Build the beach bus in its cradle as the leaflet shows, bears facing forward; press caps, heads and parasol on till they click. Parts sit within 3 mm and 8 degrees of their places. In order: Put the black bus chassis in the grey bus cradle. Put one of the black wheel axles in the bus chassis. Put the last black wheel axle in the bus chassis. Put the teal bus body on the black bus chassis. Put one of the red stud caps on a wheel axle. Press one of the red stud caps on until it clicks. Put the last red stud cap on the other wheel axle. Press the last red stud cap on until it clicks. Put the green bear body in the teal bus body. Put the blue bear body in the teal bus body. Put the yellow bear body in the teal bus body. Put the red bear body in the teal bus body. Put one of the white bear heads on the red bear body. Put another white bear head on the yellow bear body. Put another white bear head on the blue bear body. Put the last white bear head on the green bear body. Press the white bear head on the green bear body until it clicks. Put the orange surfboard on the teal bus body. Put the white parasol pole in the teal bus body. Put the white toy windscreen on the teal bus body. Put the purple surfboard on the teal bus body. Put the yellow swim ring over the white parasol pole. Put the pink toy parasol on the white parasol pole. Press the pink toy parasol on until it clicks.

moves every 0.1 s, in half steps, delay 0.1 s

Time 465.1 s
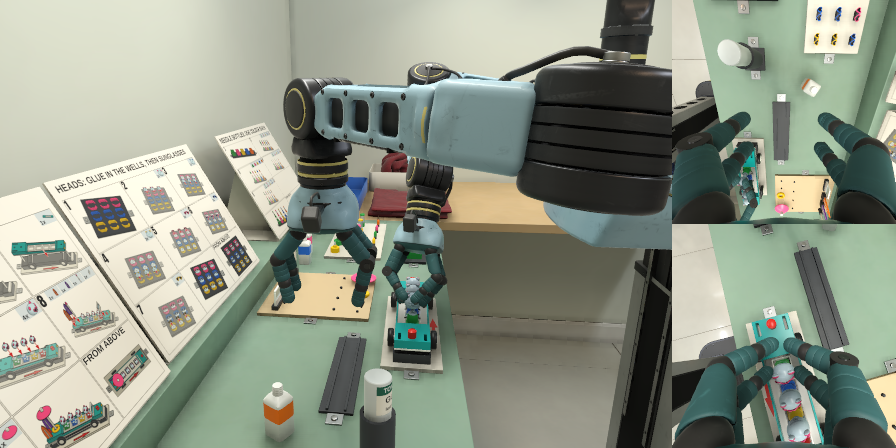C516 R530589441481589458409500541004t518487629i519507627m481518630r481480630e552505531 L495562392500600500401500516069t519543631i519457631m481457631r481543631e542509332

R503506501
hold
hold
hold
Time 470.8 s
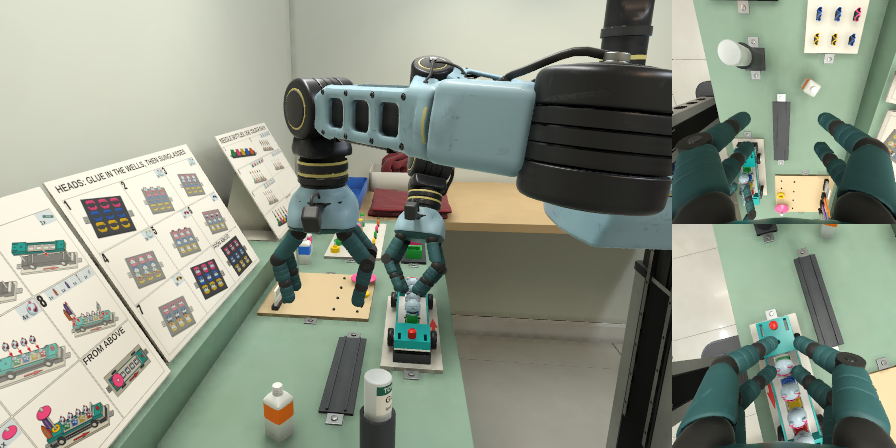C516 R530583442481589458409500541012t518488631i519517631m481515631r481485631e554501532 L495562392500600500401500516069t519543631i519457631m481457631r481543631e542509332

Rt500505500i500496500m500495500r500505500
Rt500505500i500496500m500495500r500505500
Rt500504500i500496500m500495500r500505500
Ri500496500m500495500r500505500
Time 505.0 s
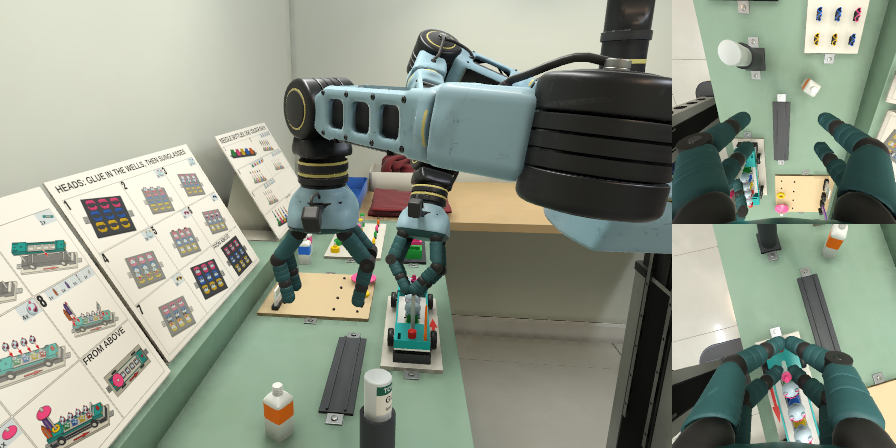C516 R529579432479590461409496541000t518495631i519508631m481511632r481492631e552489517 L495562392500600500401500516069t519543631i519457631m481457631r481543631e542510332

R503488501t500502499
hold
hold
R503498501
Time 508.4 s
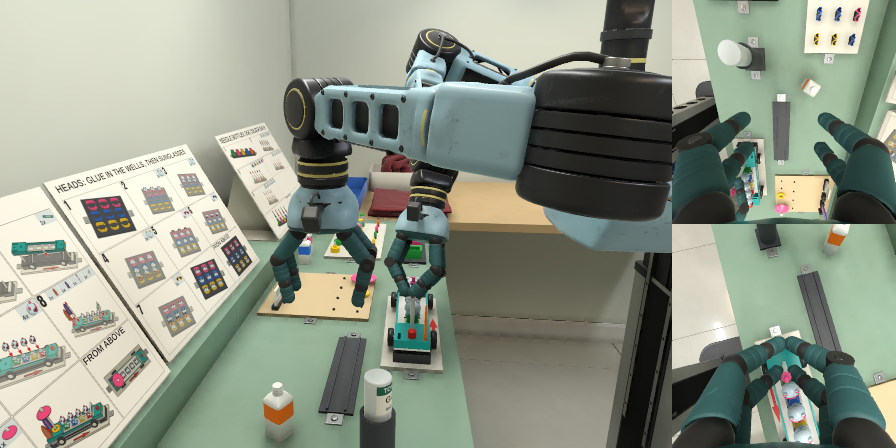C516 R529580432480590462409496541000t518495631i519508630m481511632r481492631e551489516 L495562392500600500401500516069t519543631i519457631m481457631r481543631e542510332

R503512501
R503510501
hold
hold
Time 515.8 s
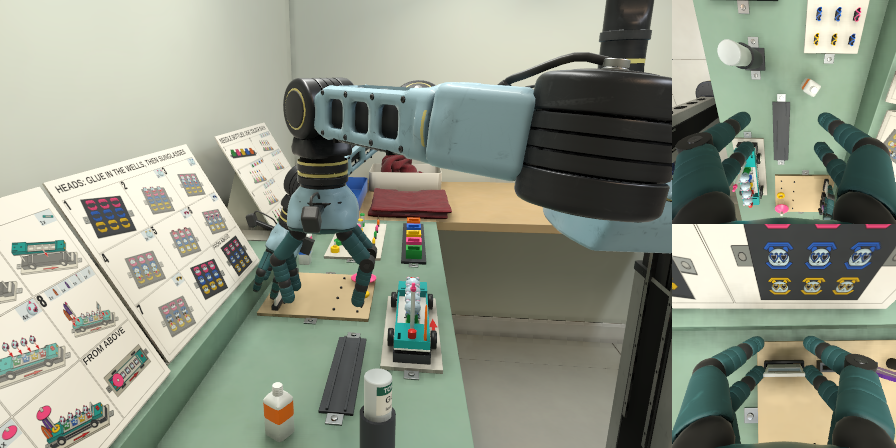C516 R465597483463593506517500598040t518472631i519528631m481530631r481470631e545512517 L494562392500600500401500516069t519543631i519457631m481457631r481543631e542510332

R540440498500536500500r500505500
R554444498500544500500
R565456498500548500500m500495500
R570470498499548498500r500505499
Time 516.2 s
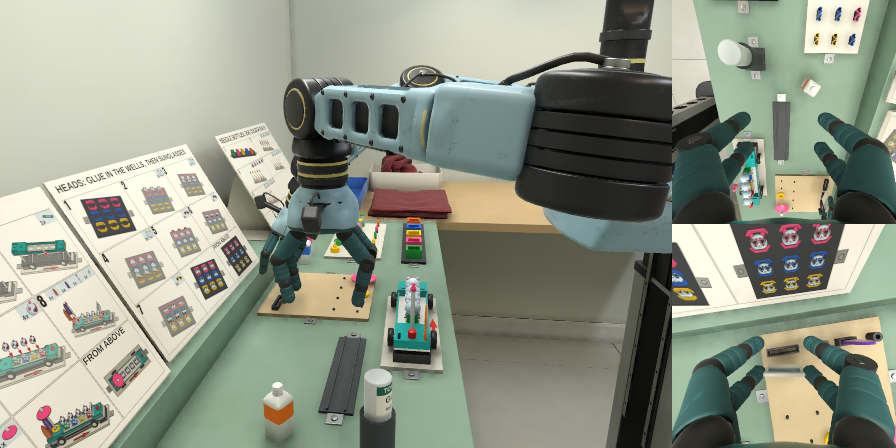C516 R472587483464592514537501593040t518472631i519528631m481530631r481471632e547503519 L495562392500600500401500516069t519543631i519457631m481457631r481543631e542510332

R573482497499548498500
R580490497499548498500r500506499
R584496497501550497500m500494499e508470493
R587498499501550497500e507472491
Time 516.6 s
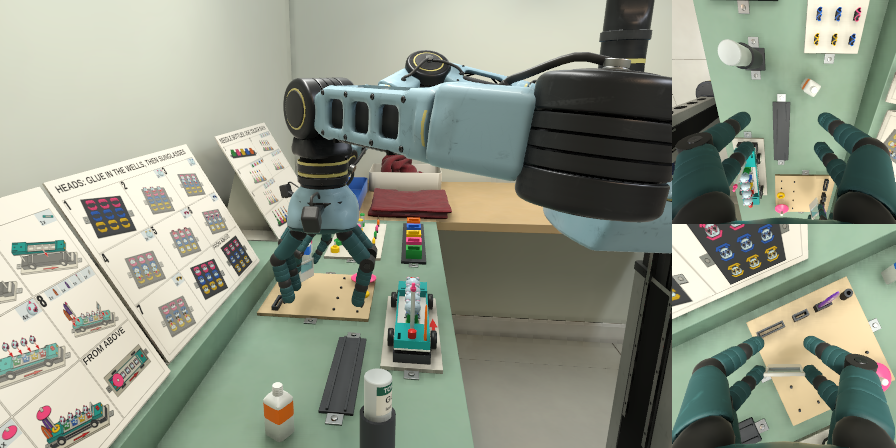C516 R484584482469593522561501579040t518472631i519528631m481530632r481471631e549497519 L495562392500600500401500516069t519543631i519457631m481457631r481543631e542510332

R589500498501550497500
R588500496499548498500m500493498r500506498
R588500496499548498500
R589500498499548498500r500507498
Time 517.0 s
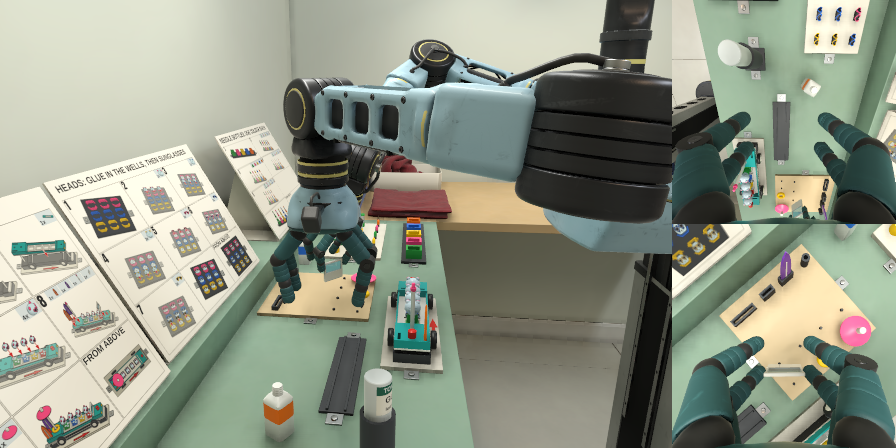C516 R498584482477593530580501559040t518472631i519528631m481529631r481471631e550493518 L495562392500600500401500516069t519543631i519457631m481457631r481543631e542510332

R589500498501550497500m500493499
R587500499501550497500
R588500496501550497500
R586500497499548498500m500492499
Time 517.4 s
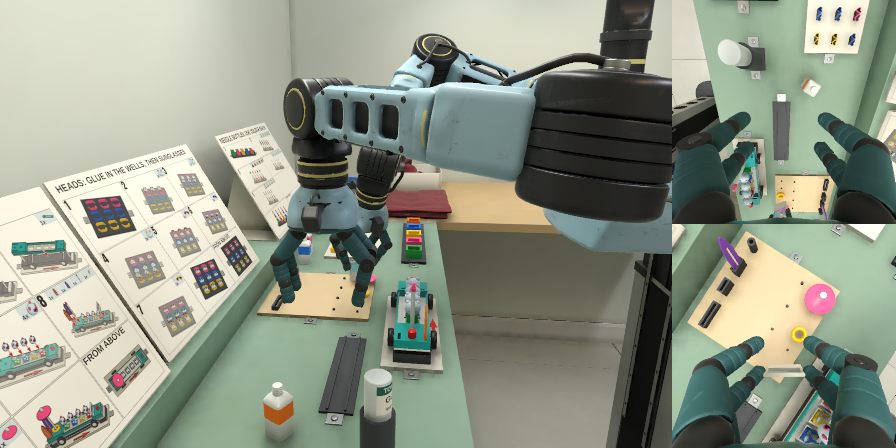C516 R514584481488593535595501531040t518472631i519528631m481529631r481471631e551491518 L495562392500600500401500516069t519543631i519457631m481457631r481543631e542510332

R587500499499548498500r500508499
R582502498499550498500e503490497
R576504498501548497500
R568506499501544497500m500491498
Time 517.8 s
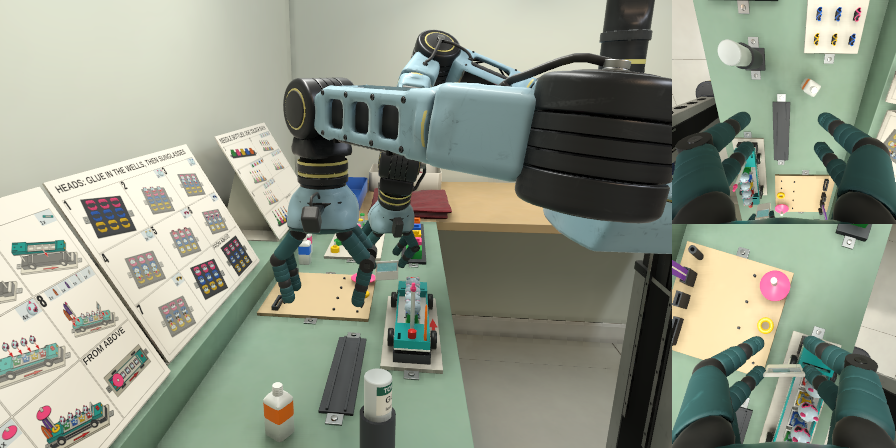C516 R527584481496593537600501507040t518472631i519528631m481529631r481471631e552489518 L495562392500600500401500516069t519543631i519457631m481457631r481543631e542510332

R557510499501538497500
R549516500499530498500
R536516500500520500500r500509499
hold
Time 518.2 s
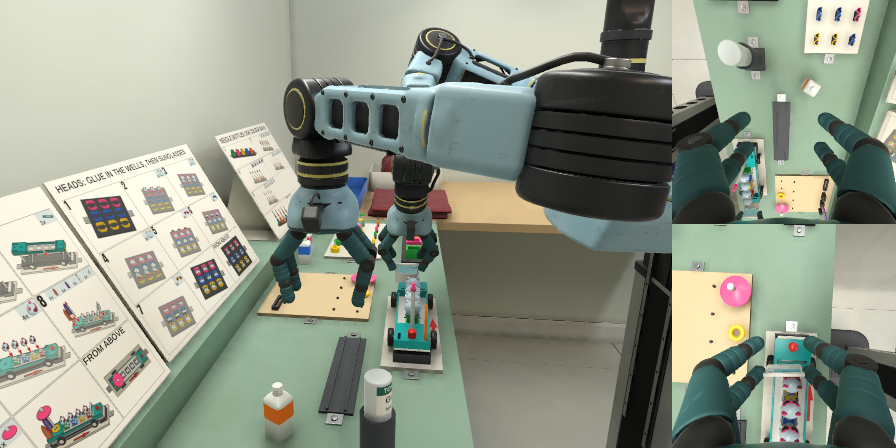C516 R537587481505593537599500485040t518472631i519528631m481529631r481471631e552489518 L495562392500600500401500516069t519543631i519457631m481457631r481543631e542510332

R511504500
hold
Rm500491498r500510498
hold
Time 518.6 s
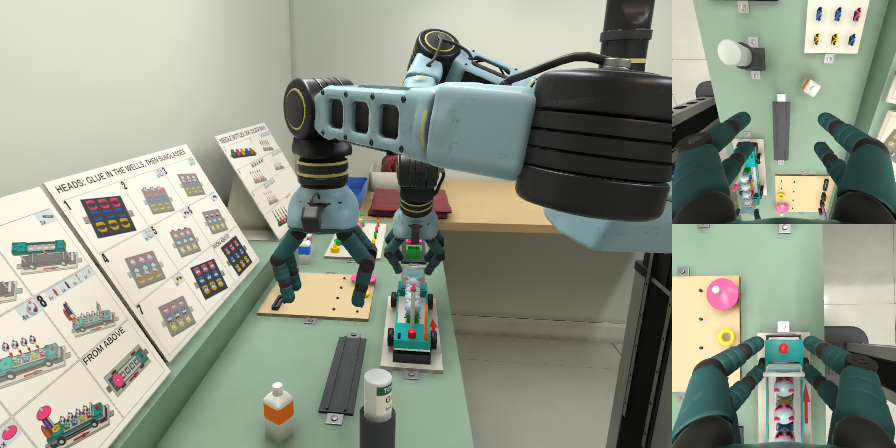C516 R538587480506593537599500484040t518472631i519528631m481529631r481471631e552489518 L495562392500600500401500516069t519543631i519457631m481457631r481543631e542510332

hold
R501504504
R501508504
R501510504498498501500m500490499r500511498
R501510502m500490498r500511497
R503508501
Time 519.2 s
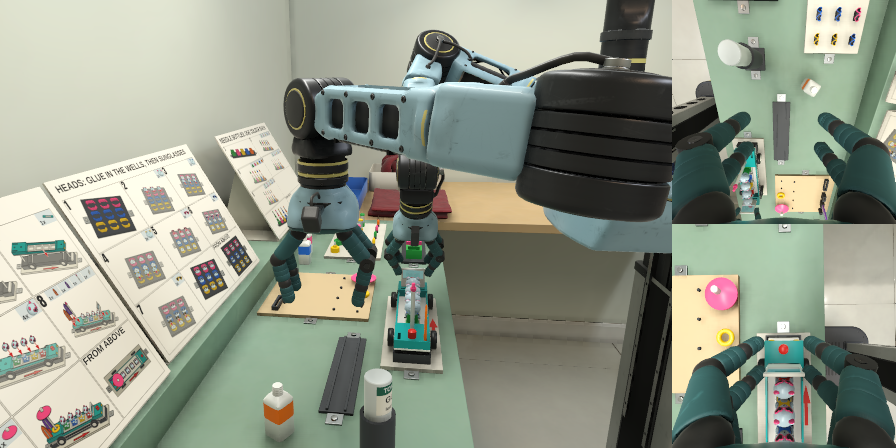C516 R538589481506593537599500484040t518472631i519528631m481529631r481471631e551490518 L495562392500600500401500516069t519543631i519457631m481457631r481543631e542510332

R503508501500500500500
hold
hold
Rm500489498
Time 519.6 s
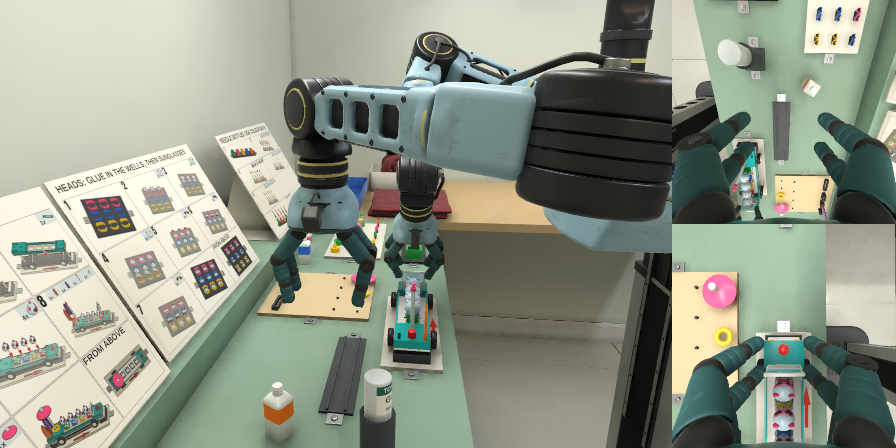C516 R538590481506593537599500484040t518472631i519528631m481529631r481471631e551491518 L495562392500600500401500516069t519543631i519457631m481457631r481543631e542510332

hold
Rr500511498
hold
R503504501
R503510501
R503514501m500488498
R501514502m500488497
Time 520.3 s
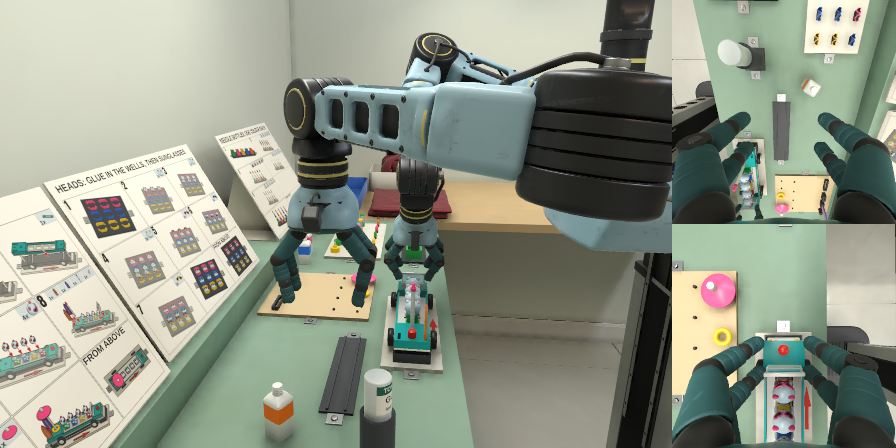C516 R538591481506593537599500484040t518472631i519528631m481529631r481471631e551491517 L495562392500600500401500516069t519543631i519457631m481457631r481543631e542510332

R501512502r500512498
hold
R503502501
hold
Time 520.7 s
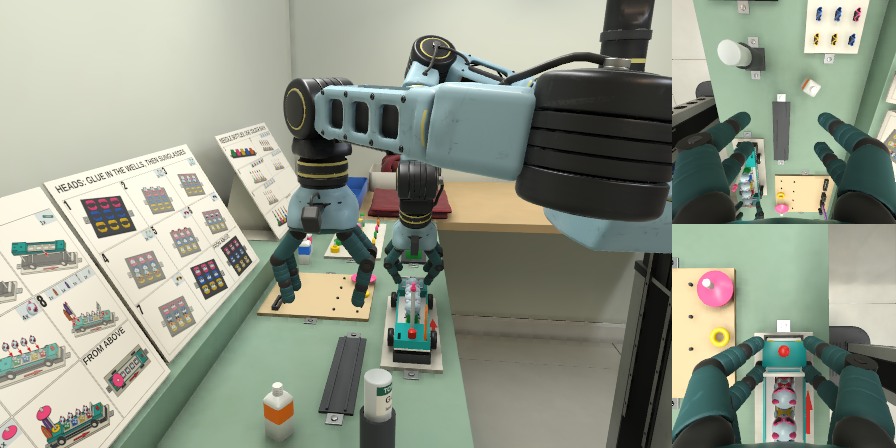C516 R538593481506593537599500484040t518472631i519528631m481528631r481471631e550492517 L495562392500600500401500516069t519543631i519457631m481457631r481543631e542510332

Rm500488497
Rr500513497
Rt500494500i500506500m500494498r500507498
Rt500493500i500507500m500497499r500504498
Rt500494500m500498499r500503498
Ri500504500m500499499r500502499
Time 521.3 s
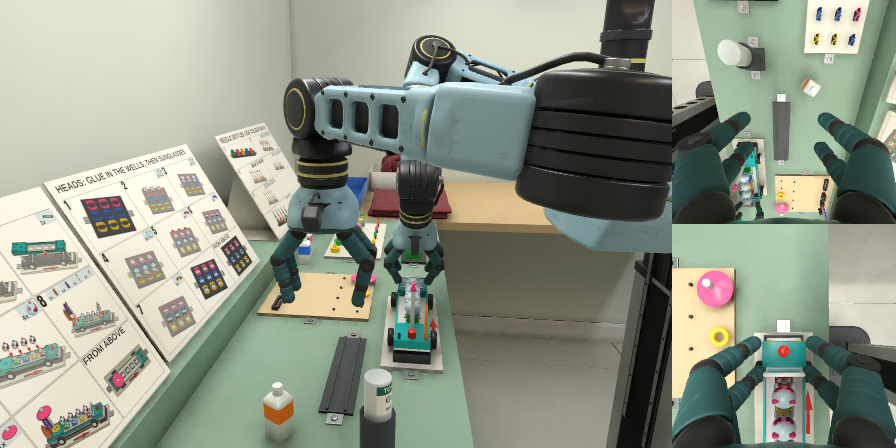C516 R538593481506593537599500484052t518466631i519534631m481530631r481471630e550492517 L495562392500600500401500516069t519543631i519457631m481457631r481543631e542510332

Rm500499499r500501499
Rm500500499r500499500
Rm500501500r500498500
Rm500502500r500498500
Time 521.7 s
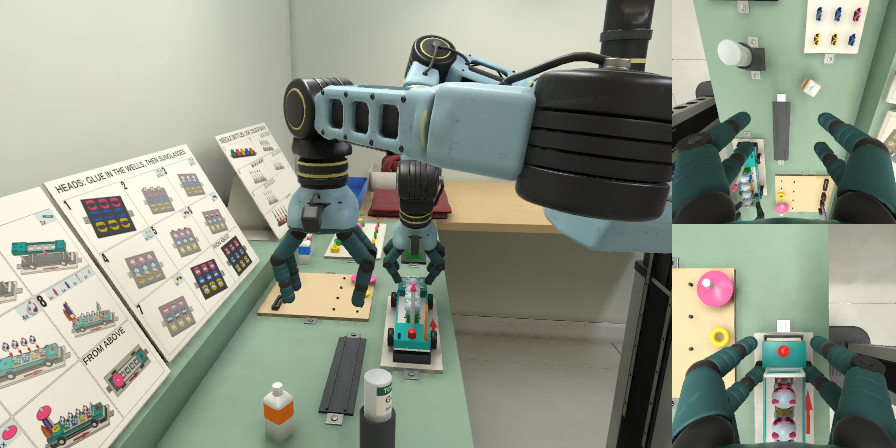C516 R538593481506593537599500484054t518465631i519535631m481531630r481470630e550492517 L495562392500600500401500516069t519543631i519457631m481457631r481543631e542510332

Rm500503501r500497501
Rm500504501r500496501
hold
hold
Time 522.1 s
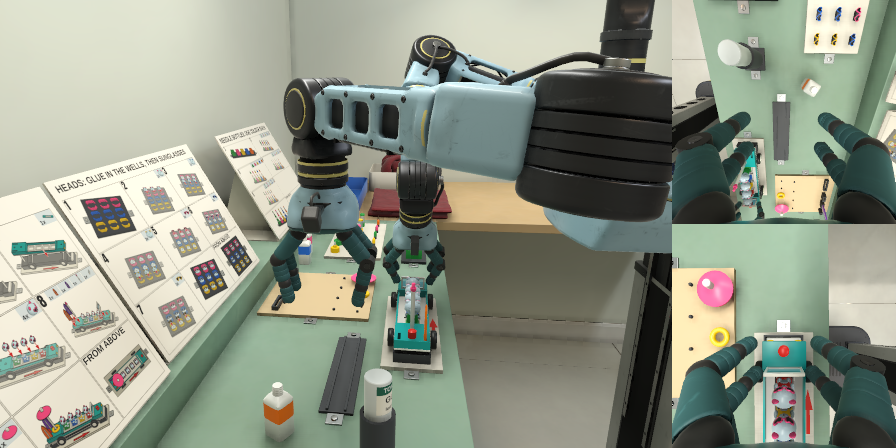C516 R538593481506593537599500484054t518465631i519535631m481534631r481466631e550492517 L495562392500600500401500516069t519543631i519457631m481457631r481543631e542510332

hold
R501482502m500501500r500499500
R501464502500496500500
R497458503498484501500
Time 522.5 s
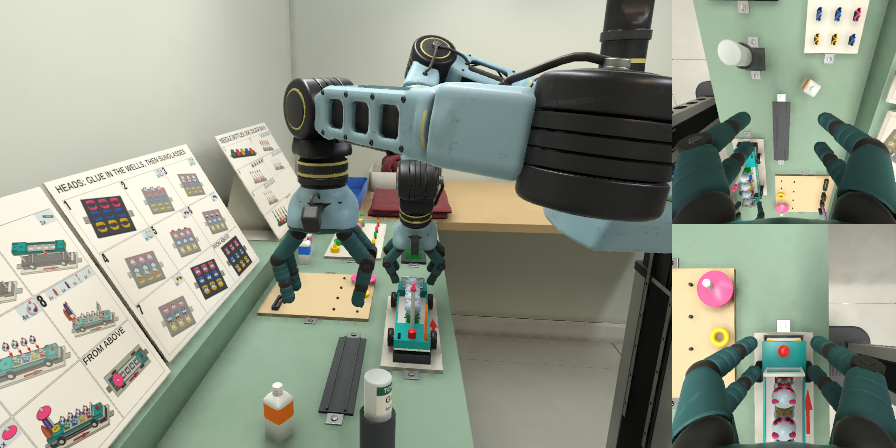C516 R537591481506593537599500484054t518465631i519535631m481535631r481465631e551491518 L494562392500600500401500516069t519543631i519457631m481457631r481543631e542510332

R491462505498472501500
R483468511497462499500
R473472514497456499500t500506500i500494500m500494500r500506500
R471480515498452501500t500512500i500488500m500488500r500512500
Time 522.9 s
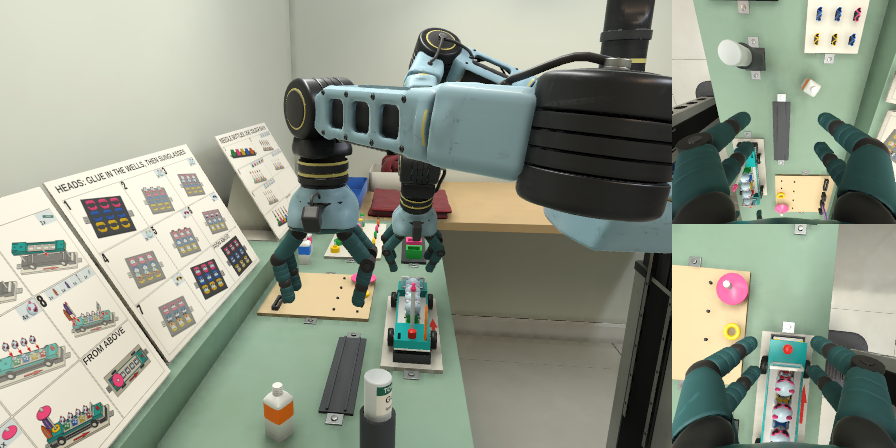C516 R534585482499593536600500504052t518466631i519535631m481534631r481466631e554488521 L495562392500600500401500516069t519543631i519457631m481457631r481543631e542510332

R471486515498452501500t500512500i500488500m500488500r500512500
R473492514500450500500t500513500i500488500m500488500r500512500
R475494513500450500500t500506500i500491500m500491500r500509500
R474496511498450501500t500505498i500493498m500493498r500507498
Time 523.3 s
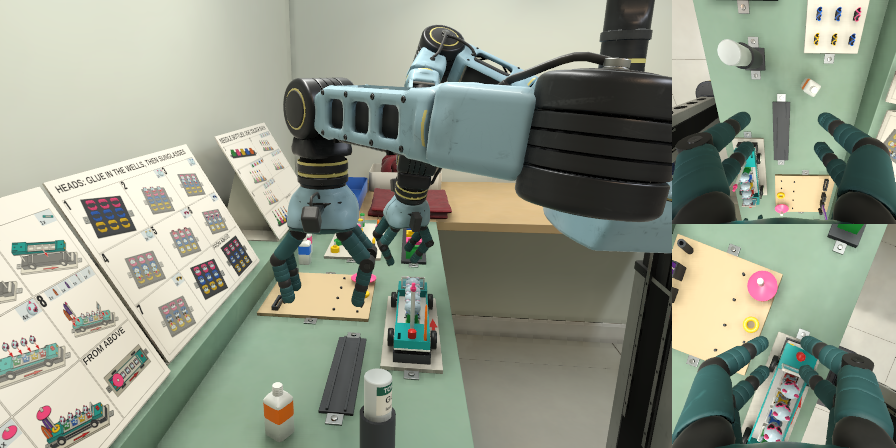C516 R530583484490594534596500529026t518480631i519522631m481522631r481478631e556487524 L495562392500600500401500516069t519543631i519457631m481457631r481543631e542510332

R472498512498452501500t500504500i500496500m500496500r500504500e514496521
R469498515497452499500t500504499i500495499m500495499r500505499e514496521
R467498516497452499500t500508497i500489496m500489496r500511496e513502525
R466498517497452499500t500501500i500498500m500498500r500502500e512520540
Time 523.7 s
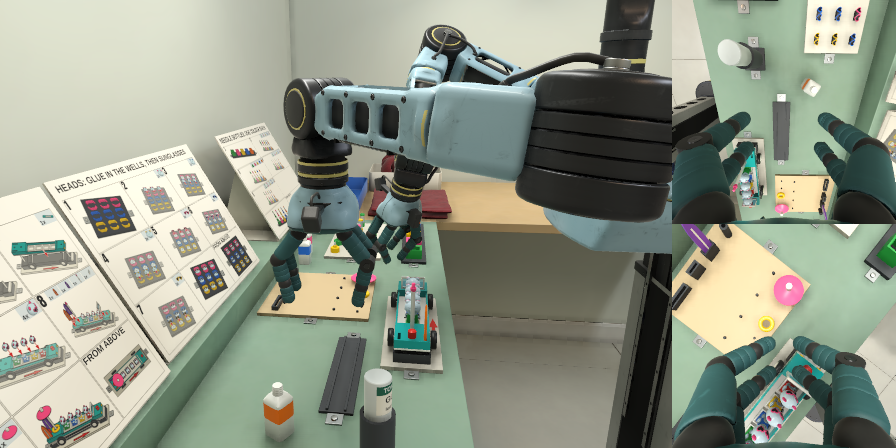C516 R524583486481594528582500557011t518487630i519514630m481513630r481487630e558486528 L495562392500600500401500516069t519543631i519457631m481457631r481543631e542510332

R466498517498452501500t500504499i500494498m500494498r500506498e514526544
R466500517498452501500t500498501i500501501m500501501r500499501e514532546
R467500516498450501500t500497501i500503502m500504502r500496502e514538546
R467500516500450500500e516534543
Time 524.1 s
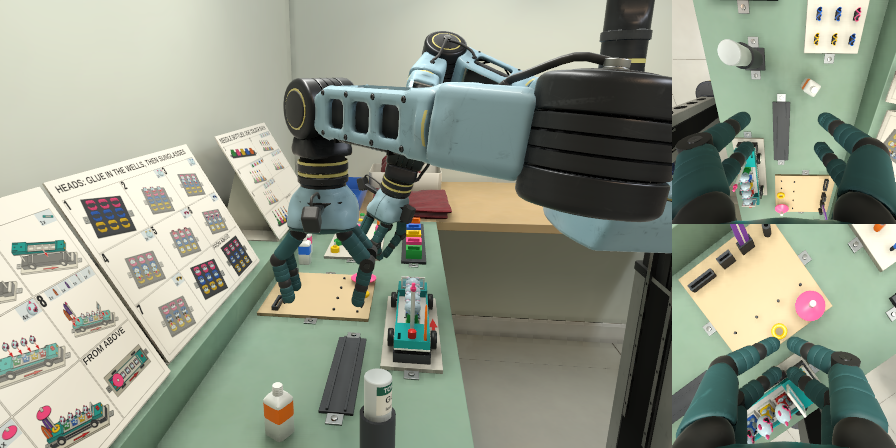C516 R518583488476595521565500576007t518488630i519511629m481511629r481490629e561491536 L495562392500600500401500516069t519543631i519457631m481457631r481543631e542510332

R467500516499450498500t500498501
R466498517499452498500e518530538
R464498517497452499500i500501500e517532534
R464498517498452501500e515530529
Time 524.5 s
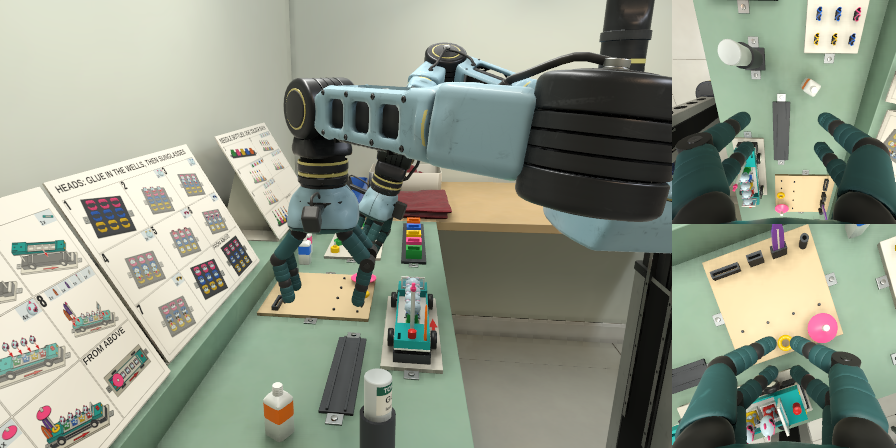C516 R512583490472595513541499591013t518485631i519514631m481515631r481485631e564496542 L495562392500600500401500516069t519543631i519457631m481457631r481543631e542510332

R466500517500452500500
R466500517500450500500
R466498517499450498500
R465498515499450498500
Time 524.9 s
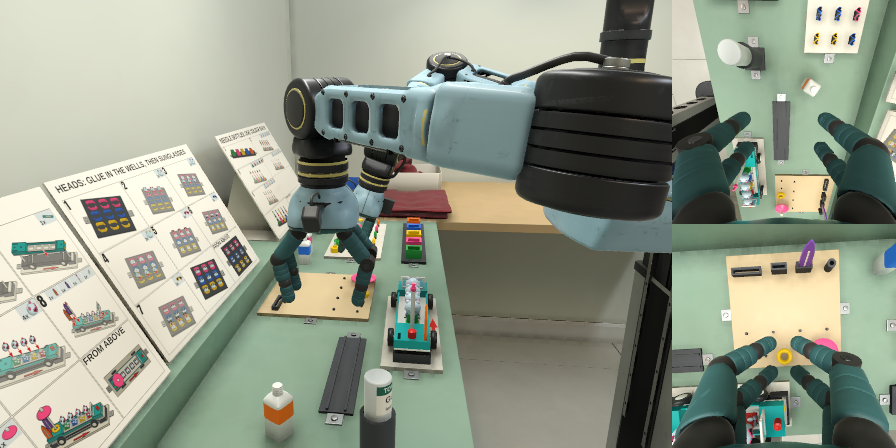C516 R506583493470595504513500599014t518485631i519515631m481515631r481485631e566499546 L495562392500600500401500516069t519543631i519457631m481457631r481543631e542510332

R465498515499452498500
R465498515500452500500
R465498515500452500500
R464498517500450500500
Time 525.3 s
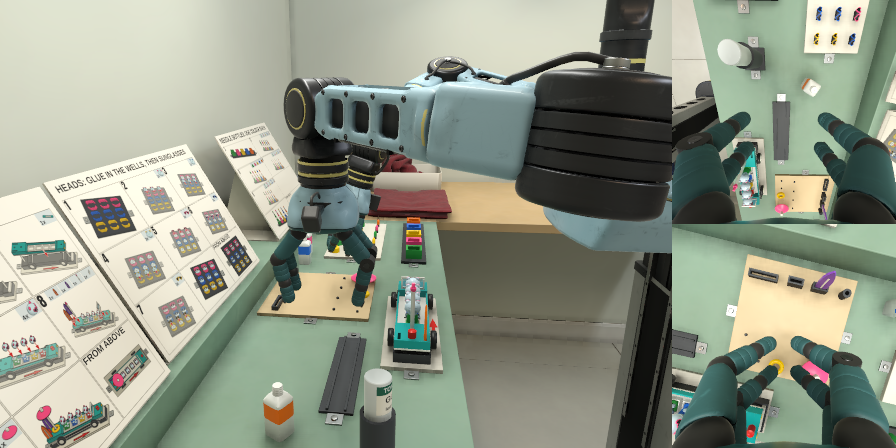C516 R499583495472596496485500599014t518485631i519515631m481515631r481485631e566501547 L495562392500600500401500516069t519543631i519457631m481457631r481543631e542510332

R464500517500450500500
R463500515500450500500
R465500515500452500500
R465498515502452499500
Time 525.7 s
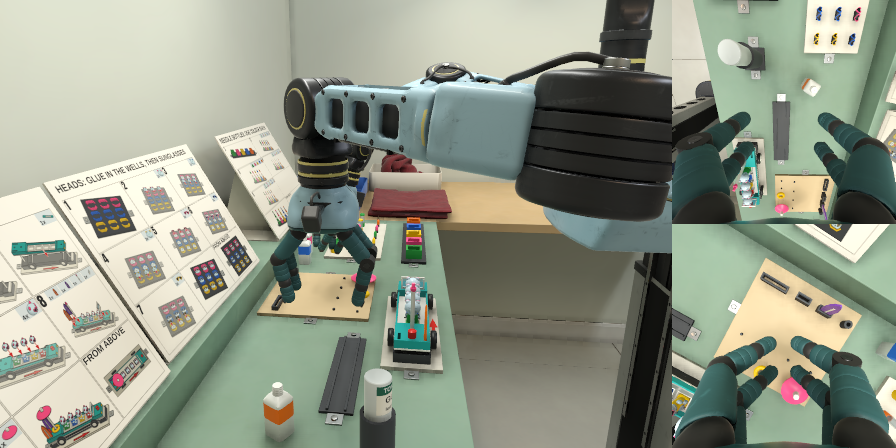C516 R493583498475596488457500590014t518485631i519515631m481515631r481485631e565505547 L495562392500600500401500516069t519543631i519457631m481457631r481543631e542510332

R465498515502452499500
R463498515502450499500
R465500515502450499500
R465500515500450500500
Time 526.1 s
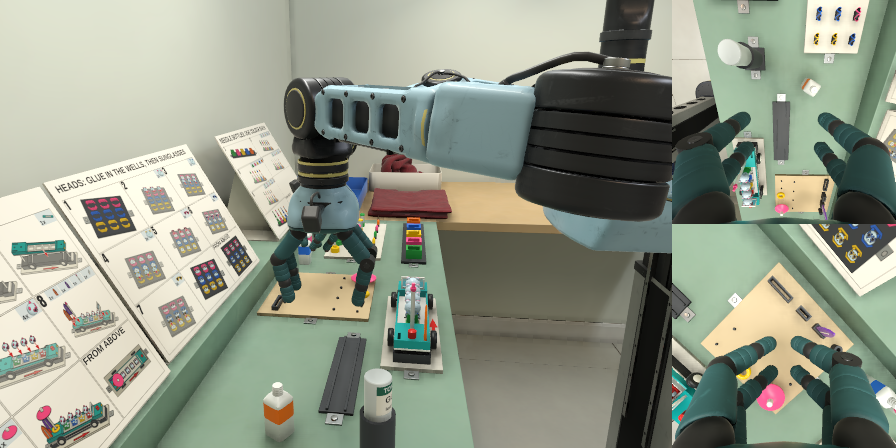C516 R487583500480596483434500575014t518485631i519515631m481515631r481485631e562509545 L495562392500600500401500516069t519543631i519457631m481457631r481543631e542510332

R466498512500452500500
R469500513502452499500
R471502513502452499500
R472502512502450499500
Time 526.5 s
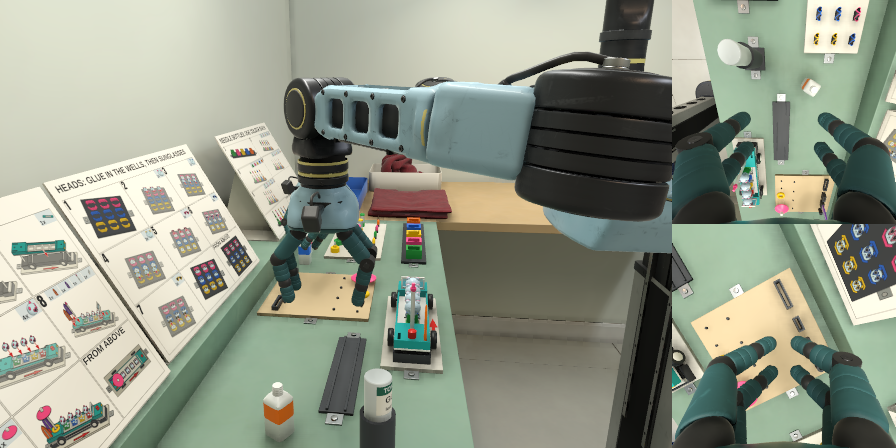C516 R480583502488597478413501550014t518485631i519515631m481515631r481485631e557513541 L495562392500600500401500516069t519543631i519457631m481457631r481543631e542510332

R474502509503452501500
R472506510503454501500
R468510511503458501500
R474512509503466501500
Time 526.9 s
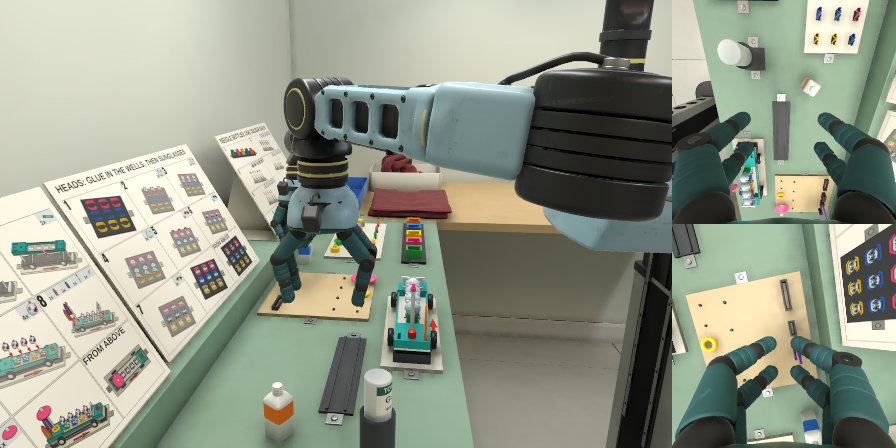C516 R476584504494597476404500528014t518485631i519515631m481515631r481485631e552517534 L495562392500600500401500516069t519543631i519457631m481457631r481543631e542510332

R483512506503474501500
R493508505501484502500
hold
hold
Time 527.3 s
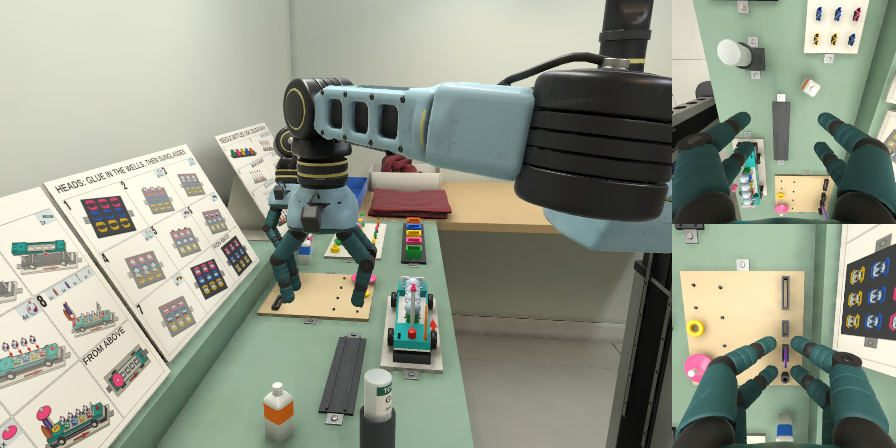C516 R472586505497597476401500513014t518485631i519515631m481515631r481485631e550519529 L494562392500600500401500516069t519543631i519457631m481457631r481543631e542510332

hold
hold
R500508500502504499500
R500520500502506499500
R502530499
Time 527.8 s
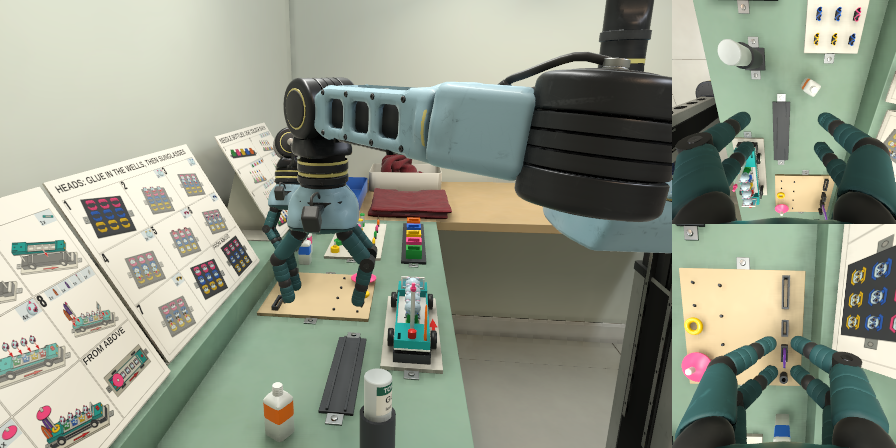C516 R472586505497597476401500514014t518485631i519515631m481515631r481485631e549520528 L495562392500600500401500516069t519543631i519457631m481457631r481543631e542510332

R502534499
R504534501
R503530501
R504522499
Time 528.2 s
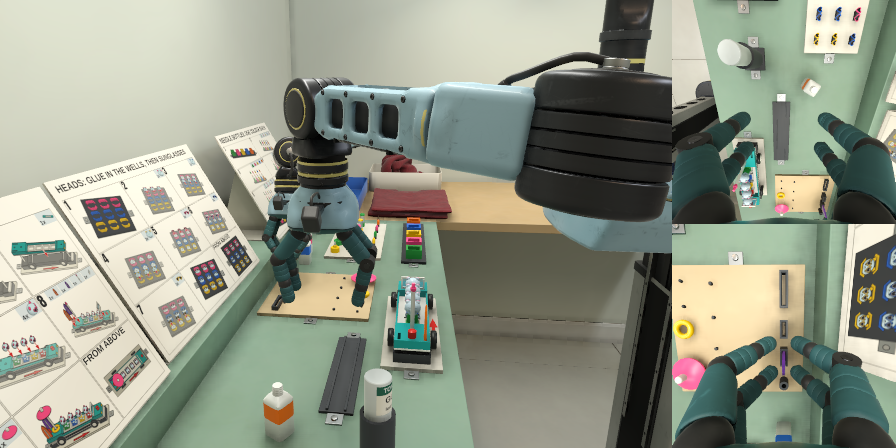C516 R472592505497597477401500515014t518485631i519515631m481515631r481485631e549523527 L495562392500600500401500516069t519543631i519457631m481457631r481543631e542510332

hold
hold
Rt500505500i500495500m500495500r500505500
hold
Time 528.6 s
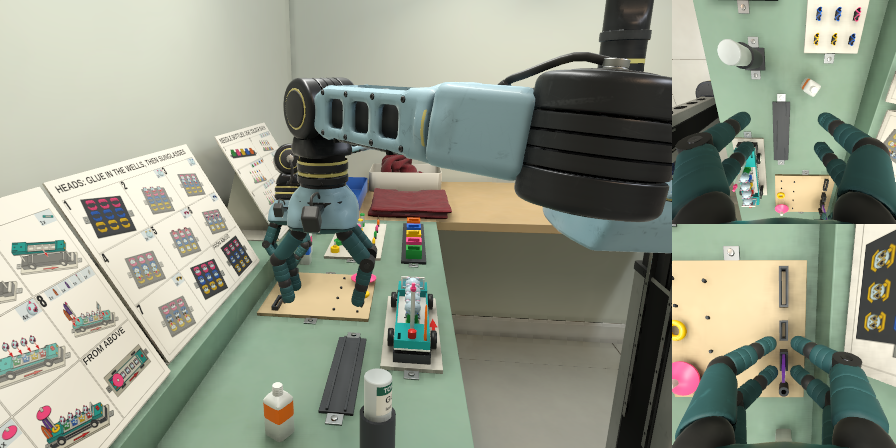C516 R472594505497597477401500515013t518485631i519515631m481515631r481485631e549524527 L495562392500600500401500516069t519543631i519457631m481457631r481543631e542510332

Rt500505500m500495500r500505500
R503498501t500505500i500495500m500495500r500505500
Rt500505500i500495500m500495500r500505500
Rt500505500i500495500m500495500r500505500
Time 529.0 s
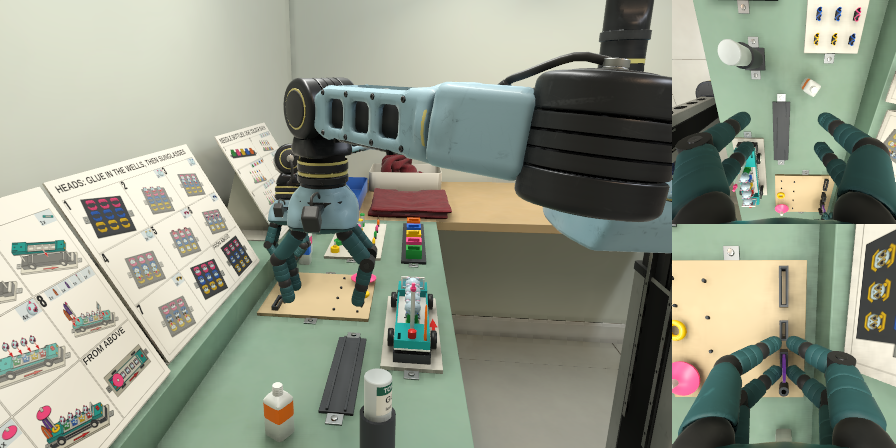C516 R472594505497597477401500515001t518492631i519509631m481509631r481491631e549524527 L495562392500600500401500516069t519543631i519457631m481457631r481543631e542510332

Rt500502499i500496498m500495498r500505498
Rt500511494i500482490m500481489r500519489
Rt500506496i500490494m500488493r500512493
Rt500501500i500498499m500496498r500504498
Rt500500499
Ri500498499r500505498
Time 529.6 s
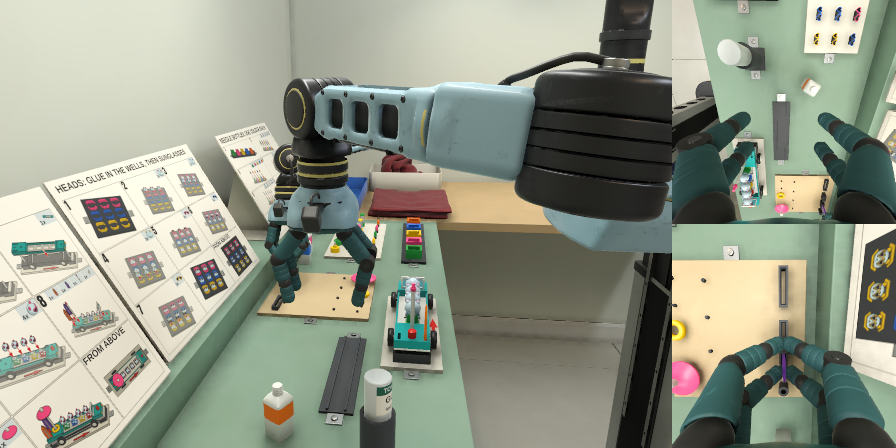C516 R472594505497597477401500515000t518493630i519507630m481508631r481492631e549524527 L495562392500600500401500516069t519543631i519457631m481457631r481543631e542510332

Rt500501499m500495498
R504494501
R504478501
R504456501t500502500i500497499
R504434499e500464506
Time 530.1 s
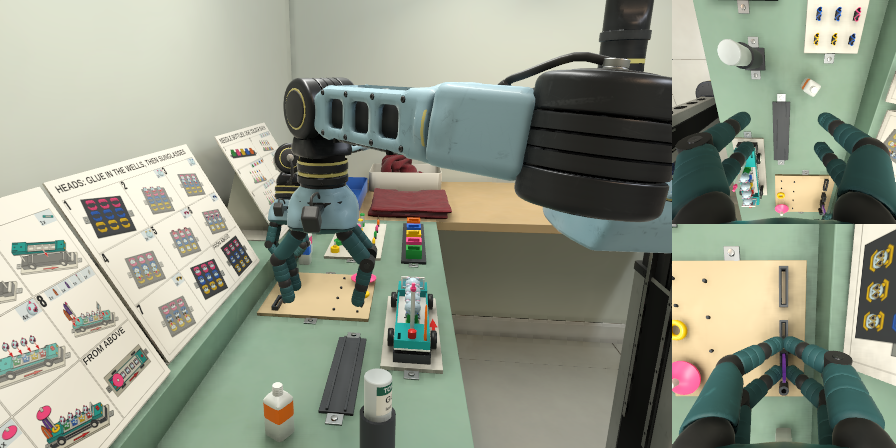C516 R472591505496597477401500515000t518493630i519506630m481508631r481492631e549522528 L495562392500600500401500516069t519543631i519457631m481457631r481543631e542510332

R508420493e503458509
R523420470t500502499e511452519
R542432440498502501500e519450529
R561458415
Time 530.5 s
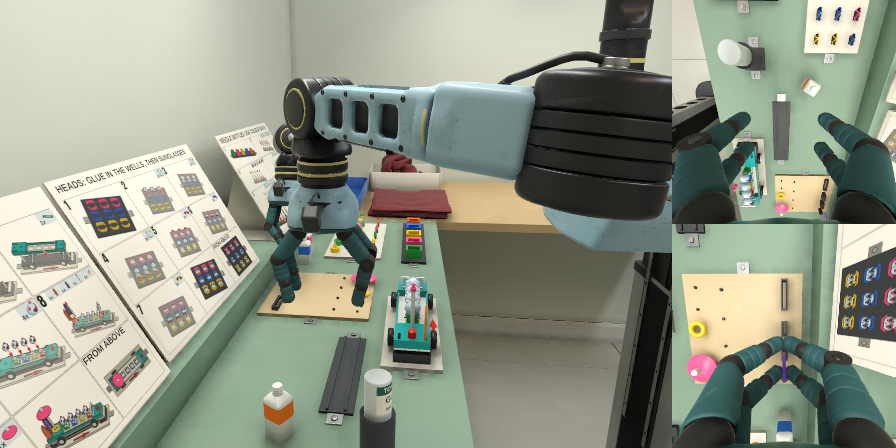C516 R474580502496597477401500515000t518493630i519507630m481508631r481492631e551514532 L495562392500600500401500516069t519543631i519457631m481457631r481543631e542510332

R571478400
R574492393
R575498390
R577500389
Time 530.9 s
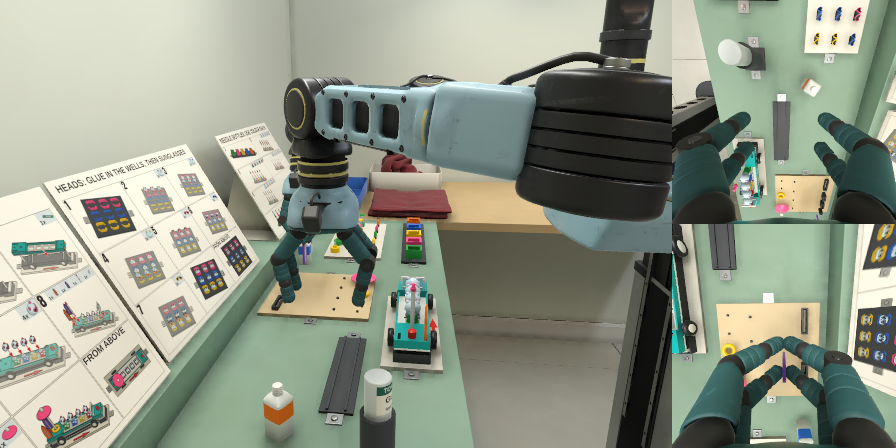C516 R484576486495597477401499516000t518493630i519507630m481508631r481492631e554508535 L495562392500600500401500516069t519543631i519457631m481457631r481543631e542510332

R577500389
R577500389
R575500390e483480466
R575500390
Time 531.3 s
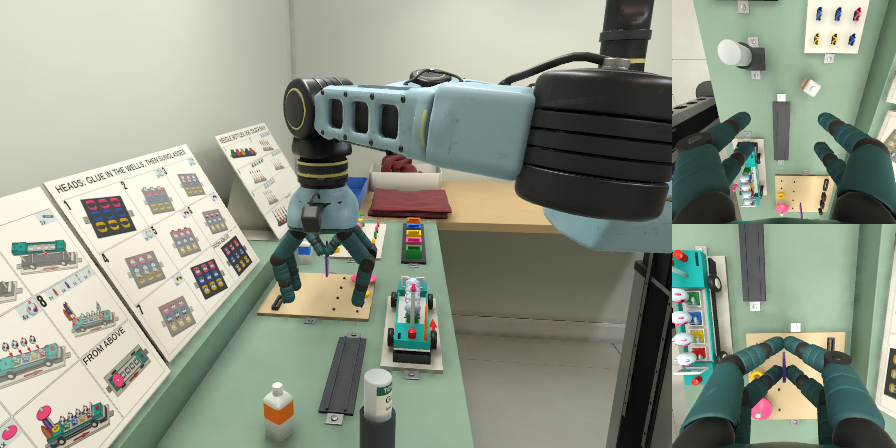C516 R497576468495597477401499517000t518493630i519507630m481508631r481492631e553505532 L495562392500600500401500516069t519543631i519457631m481457631r481543631e542510332

R575498390
R575500390497500499500
R576498392
R576500392
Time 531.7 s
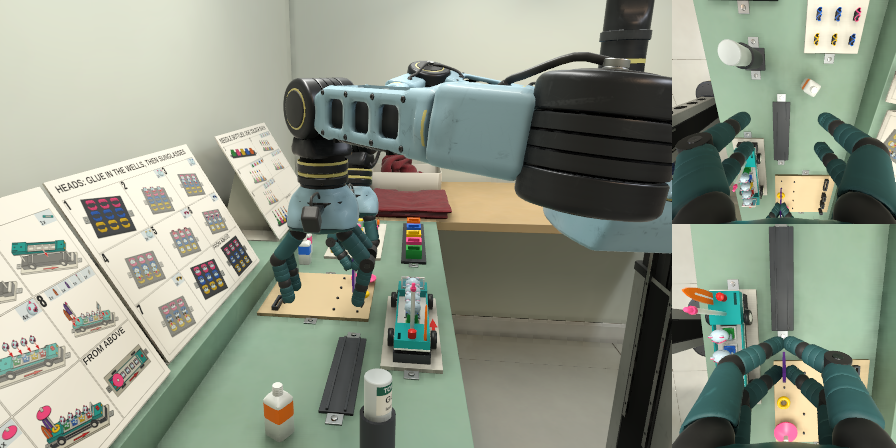C516 R509576449496597477401499517000t518493630i519507630m481508631r481492631e549502524 L495562392500600500401500516069t519543631i519457631m481457631r481543631e542510332

R575502395
R567510404e481490428
R558518418
R541528443
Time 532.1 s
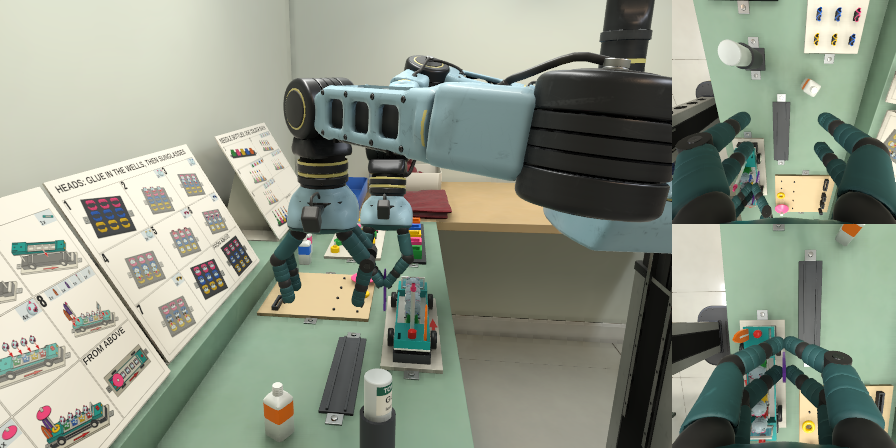C516 R520577431496597477401500517000t518493630i519507630m481508631r481492631e546500512 L495562392500600500401500516069t519543631i519457631m481457631r481543631e542510332

R526532467
R512524487
hold
hold
